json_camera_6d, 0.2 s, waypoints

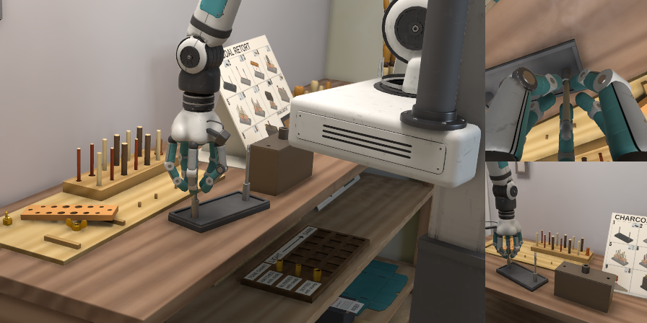R -91 43 1559, -5 96 29, -92 -16 37, 26, tips 0 -21 146, 20 -7 146, 12 16 146, -12 17 146, -20 -7 147. Base. Camera 580, 6 -96 -29
{"arm": {"position": [-0.091, 0.043, 1.559], "rotation": [-0.396, 0.247, -0.885, -0.917, -0.160, 0.366], "gripper": 0.026, "thumb": [0.000, -0.021, 0.146], "index": [0.020, -0.007, 0.146], "middle": [0.012, 0.016, 0.146], "ring": [-0.012, 0.017, 0.146], "little": [-0.020, -0.007, 0.147]}, "base": [0.000, 0.000, 0.000]}

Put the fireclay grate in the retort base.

{"arm": {"position": [-0.088, 0.009, 1.549], "rotation": [-0.396, 0.246, -0.885, -0.916, -0.168, 0.363], "gripper": 0.026, "thumb": [0.000, -0.022, 0.146], "index": [0.021, -0.007, 0.146], "middle": [0.012, 0.016, 0.146], "ring": [-0.013, 0.018, 0.146], "little": [-0.020, -0.007, 0.147]}, "base": [-0.001, -0.001, 0.000]}
